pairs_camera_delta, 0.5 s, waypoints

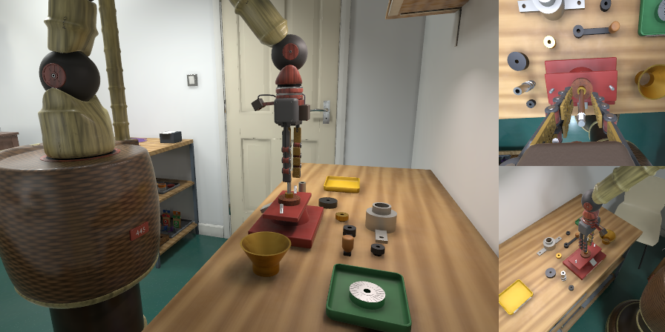R 99 14 768, 3 97 23, -36 23 -91, 35. Base. Camera 346, -3 -97 -23

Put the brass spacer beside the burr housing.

position x=+1 y=+36 z=+10 | base forward=+0 left=+0 turn_left=+0.0
